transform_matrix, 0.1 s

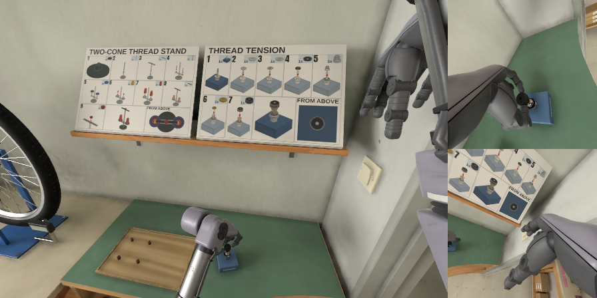R 592 -59 611, 0 0 -100, 100 0 0, 96, tips 15 -12 123, 26 105 124, 5 106 125, -16 106 122, -40 102 103. L 659 223 73, 2 2 -100, -89 46 -1, 16, tips 15 -24 108, 23 -67 109, 5 -43 70, -12 -42 61, -27 -38 56. Base. Head 25 25. Camera 243 40 688, 82 39 -43, 43 -90 0
right matrix: 0.000 1.000 0.001 0.592 1.000 0.000 0.000 -0.059 0.000 0.001 -1.000 0.611; gripper: 0.096; thumb: 0.015 -0.012 0.123; index: 0.026 0.105 0.124; middle: 0.005 0.106 0.125; ring: -0.016 0.106 0.122; little: -0.040 0.102 0.103
left matrix: -0.461 -0.887 0.022 0.659 -0.887 0.461 0.021 0.223 -0.029 -0.010 -1.000 0.073; gripper: 0.016; thumb: 0.015 -0.024 0.108; index: 0.023 -0.067 0.109; middle: 0.005 -0.043 0.070; ring: -0.012 -0.042 0.061; little: -0.027 -0.038 0.056
base: 0.000 0.000 0.000
head: 0.444 0.439

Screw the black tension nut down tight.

right matrix: 0.000 1.000 0.000 0.592 1.000 0.000 0.000 -0.059 0.000 0.000 -1.000 0.611
left matrix: -0.461 -0.887 0.010 0.654 -0.887 0.461 0.006 0.239 -0.010 -0.006 -1.000 0.073; thumb: 0.015 -0.025 0.108; index: 0.022 -0.067 0.109; middle: 0.005 -0.043 0.072; ring: -0.012 -0.041 0.066; little: -0.027 -0.038 0.058
